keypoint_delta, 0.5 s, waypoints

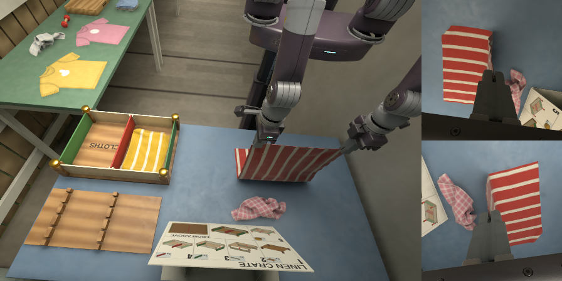R 190 533 351, 0 100 2, 5 -2 100, 2. L 490 532 338, 0 100 1, -5 1 -100, 2. Base. Camera 1644, 5 83 55, 100 -6 0

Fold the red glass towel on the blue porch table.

R497547456501499503500499494 L498547455499499495500499504 B500500500
